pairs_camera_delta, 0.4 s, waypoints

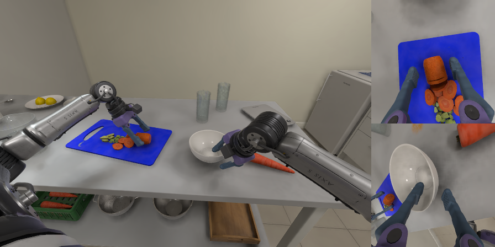R 116 108 528, -25 43 87, 38 87 -32, 42. L -171 46 642, 49 71 50, -10 61 -78, 70. Camera 1329, 0 -84 -54

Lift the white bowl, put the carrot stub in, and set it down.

R: position x=-2 y=+9 z=+10 rotation rx=+0.2 ry=+0.0 rz=+0.0 | L: position x=+4 y=+9 z=+7 rotation rx=+0.1 ry=-0.1 rz=-0.2
